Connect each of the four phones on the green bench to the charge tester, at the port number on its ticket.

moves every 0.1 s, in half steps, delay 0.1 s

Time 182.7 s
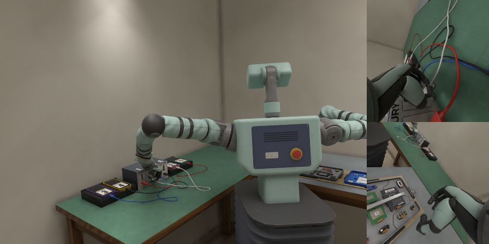C510 R672604642498600495408500538018t514518590i514560592m506537562e723568572 L455631594474594522435500424000t517469589i517457591m506463554e467544516

L492498504t500490496i502510495
L497498500t499492497i501508496
L500498497t499494497i501507496
L501498496t499494498i501506497
L504498495t499495498
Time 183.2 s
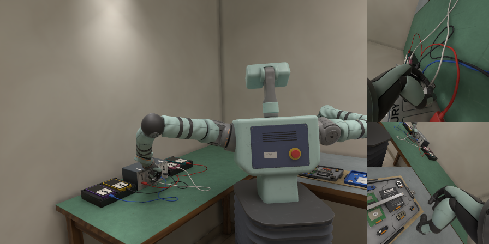C510 R671604642498600495408501538018t514518590i514560592m506537562e723568572 L455631594474594522435500424000t516469590i517457592m506462552e468543515

Li500505497
Lt500497499i501504498m500500501
Lm500500502
hold
hold
Lt500498499i500501498m500501503
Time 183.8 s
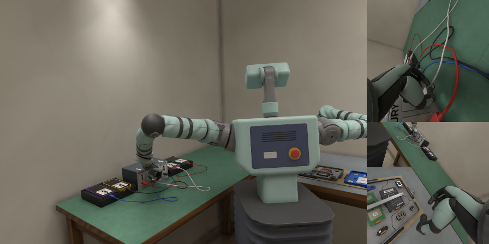C510 R671604642498600495408501538018t514518590i514560592m506537562e723568572 L455631594474594522435500424000t515470591i516456592m506462554e469543515

L500496497t500502500i499495499m500501506
Lt500505500i499490499m500501507
L501492498t500506500i499491499m500501504
L505474496i499494500m500500502
L511456498500502500500t500502500m500500502
L531440512500508500500t499506500i499494500
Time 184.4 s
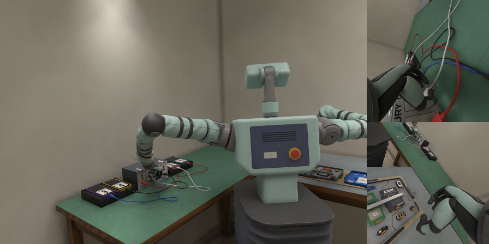C510 R671604642499600495408501538018t514518590i514560592m506537562e723568572 L456629593474594522435500424007t514475591i515446591m506464561e470542514

L551432532500516500500t499511500i499489500
L570444553500524500500t498514502i498485501
L584462568500530500500t499511501
L592474571501534498500
L597478567501538498500t500503500
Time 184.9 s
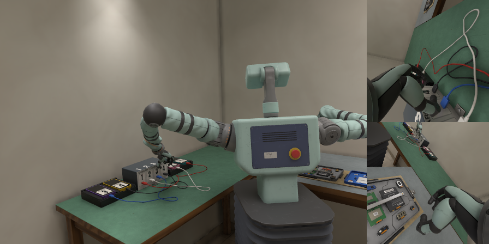C510 R671604642498600495408501538018t514518590i514560592m506537562e723568572 L471614605477594525423498436028t513489592i513432592m506464563e470533520

L600478563501540498500
L602478556501540498500
L607480550501542498500
L609480547503542500500
L611480541503540500500
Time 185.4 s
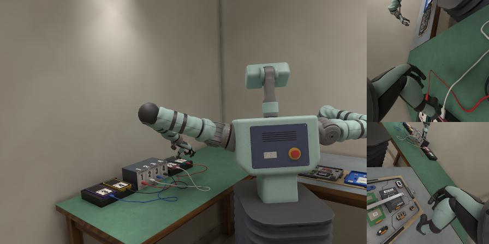C510 R671604642498600495408501538018t514518590i514560592m506537562e723568572 L500609622489594531405499469032t513492592i512430592m506464563e462535541

L613480535501538498500
L614480530501536498500
L612480526501534498500
L602482519501528498500
L590484516501520498500
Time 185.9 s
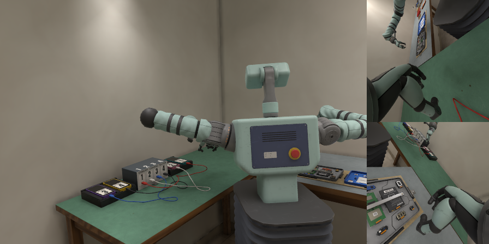C510 R671604643499600495408501538018t514518590i514560592m506537562e723568572 L531605632500594534400499505032t513492592i512430592m506464563e460544569

L572488510501512498500
L553490506
L533492502
L520494500
L508496499
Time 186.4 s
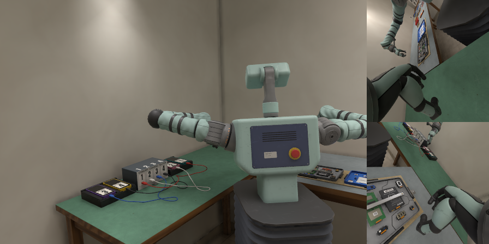C510 R671604643498600495408501538018t514518590i514560592m506537562e723568572 L549602635504594534401499515032t513492592i512430592m506464563e465548586

hold
hold
hold
hold
hold
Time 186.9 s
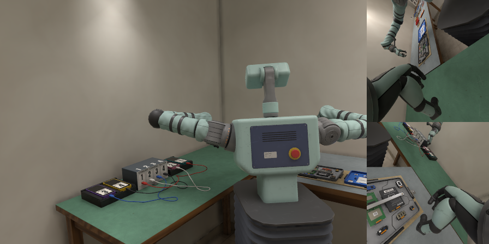C510 R671604642498600495408501538018t514518590i514560592m506537562e723568572 L551602635504594534401499515032t513492592i512430592m506464563e466548587

hold
hold
hold
hold
hold
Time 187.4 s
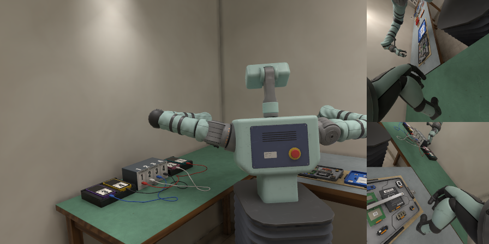C510 R671604642498600495408501538018t514518590i514560592m506537562e723568572 L550602635504594534401499515032t513492592i512430592m506464563e466548586

done
